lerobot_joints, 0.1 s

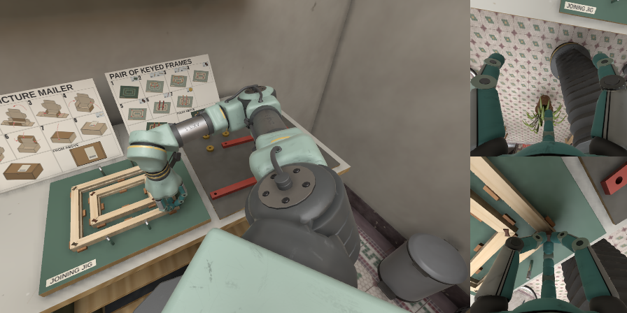R joints 61 65 -76 121 -143 107 41, 385 -340 55, 0 -6 -100, -94 34 -2, 2, tips 0 -10 147, 8 6 147, -6 3 146. L joints 108 27 -94 107 -108 109 -45, 444 85 279, 0 0 -100, 0 -100 0, 142, tips 0 82 147, 71 -41 147, -71 -41 147. Torso joints 440. Base. Head -65 44. Camera 60 -76 619, 30 -65 -70, -91 -42 0
{"right_j1.pos": 60.9, "right_j2.pos": 65.1, "right_j3.pos": -76.1, "right_j4.pos": 121.4, "right_j5.pos": -143.0, "right_j6.pos": 107.1, "right_j7.pos": 41.3, "right_grip.pos": 1, "right_thumb_x.pos": 0.0, "right_thumb_y.pos": -10.2, "right_thumb_z.pos": 146.5, "right_index_x.pos": 8.3, "right_index_y.pos": 5.5, "right_index_z.pos": 146.7, "right_middle_x.pos": -6.2, "right_middle_y.pos": 3.3, "right_middle_z.pos": 146.0, "left_j1.pos": 108.4, "left_j2.pos": 26.9, "left_j3.pos": -93.7, "left_j4.pos": 107.5, "left_j5.pos": -108.1, "left_j6.pos": 108.9, "left_j7.pos": -45.0, "left_grip.pos": 100, "left_thumb_x.pos": 0.0, "left_thumb_y.pos": 82.0, "left_thumb_z.pos": 146.6, "left_index_x.pos": 71.1, "left_index_y.pos": -41.0, "left_index_z.pos": 146.5, "left_middle_x.pos": -71.1, "left_middle_y.pos": -41.0, "left_middle_z.pos": 146.5, "t1.pos": 440.0, "forward.pos": 0.0, "left.pos": 0.0, "turn_left.pos": 0.0, "pan.pos": -65.4, "tilt.pos": 44.2}

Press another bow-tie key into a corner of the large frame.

{"right_j1.pos": 60.8, "right_j2.pos": 65.1, "right_j3.pos": -76.1, "right_j4.pos": 121.3, "right_j5.pos": -143.0, "right_j6.pos": 107.0, "right_j7.pos": 41.3, "right_grip.pos": 3, "right_thumb_x.pos": 0.0, "right_thumb_y.pos": -12.2, "right_thumb_z.pos": 146.5, "right_index_x.pos": 9.3, "right_index_y.pos": 6.5, "right_index_z.pos": 146.7, "right_middle_x.pos": -7.2, "right_middle_y.pos": 4.3, "right_middle_z.pos": 146.0, "left_j1.pos": 108.4, "left_j2.pos": 26.9, "left_j3.pos": -93.7, "left_j4.pos": 107.5, "left_j5.pos": -108.1, "left_j6.pos": 108.9, "left_j7.pos": -45.0, "left_grip.pos": 100, "left_thumb_x.pos": 0.0, "left_thumb_y.pos": 82.0, "left_thumb_z.pos": 146.6, "left_index_x.pos": 71.1, "left_index_y.pos": -41.0, "left_index_z.pos": 146.5, "left_middle_x.pos": -71.1, "left_middle_y.pos": -41.0, "left_middle_z.pos": 146.5, "t1.pos": 440.0, "forward.pos": -0.1, "left.pos": 0.0, "turn_left.pos": 0.0, "pan.pos": -65.4, "tilt.pos": 44.2}
